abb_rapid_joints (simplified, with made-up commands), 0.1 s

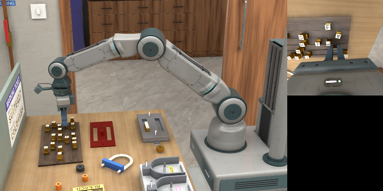R joints 5 45 -9 68 6 68 -20, 682 -114 37, 0 0 -100, 10 -99 0, 12. Torso joints 429. Base. Camera 578 1313 737, -13 -91 -39, -99 14 0
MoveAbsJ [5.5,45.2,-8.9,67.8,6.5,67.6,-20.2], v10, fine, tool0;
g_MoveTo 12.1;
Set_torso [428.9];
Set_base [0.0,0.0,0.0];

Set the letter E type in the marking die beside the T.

MoveAbsJ [5.0,43.1,-9.8,67.6,6.8,69.9,-18.8], v150, fine, tool0;
g_MoveTo 0.1;
